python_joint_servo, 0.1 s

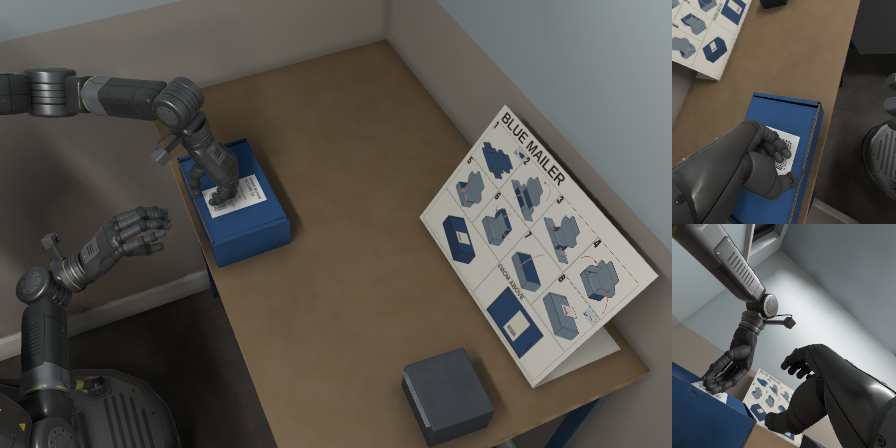R joints 19 20 -81 109 93 81 -89, 384 0 1002, 95 1 -31, 31 0 95, 67, tips 15 6 124, 22 88 126, 4 88 125, -13 89 121, -27 87 110. L joints 57 22 -55 84 54 -90 9, 495 94 954, -29 24 -93, -71 59 37, 20, tips 15 -29 124, 21 -63 125, 4 -64 125, -13 -65 122, -28 -68 109. Torso joints 386. Base. Camera 385 -798 1941, 25 57 -78, 92 -40 0
right.servo_j([0.332, 0.351, -1.413, 1.907, 1.624, 1.408, -1.555])
right.gripper.move(0.067)
right.move_thumb(0.015, 0.006, 0.124)
right.move_index(0.022, 0.088, 0.126)
right.move_middle(0.004, 0.088, 0.125)
right.move_ring(-0.013, 0.089, 0.121)
right.move_little(-0.027, 0.087, 0.110)
left.servo_j([0.996, 0.382, -0.967, 1.470, 0.946, -1.571, 0.149])
left.gripper.move(0.020)
left.move_thumb(0.015, -0.029, 0.124)
left.move_index(0.021, -0.063, 0.125)
left.move_middle(0.004, -0.064, 0.125)
left.move_ring(-0.013, -0.065, 0.122)
left.move_little(-0.028, -0.068, 0.109)
torso.move(0.386)
base.move(0.000, 0.000, 0.000)

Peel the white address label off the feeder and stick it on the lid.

right.servo_j([0.328, 0.363, -1.412, 1.925, 1.621, 1.409, -1.560])
right.gripper.move(0.072)
right.move_thumb(0.015, 0.003, 0.124)
right.move_index(0.021, 0.090, 0.125)
right.move_middle(0.004, 0.090, 0.125)
right.move_ring(-0.013, 0.091, 0.121)
right.move_little(-0.028, 0.092, 0.108)
left.servo_j([1.014, 0.387, -0.957, 1.490, 0.963, -1.604, 0.158])
left.gripper.move(0.021)
left.move_index(0.021, -0.066, 0.125)
left.move_middle(0.004, -0.065, 0.125)
left.move_little(-0.028, -0.067, 0.109)
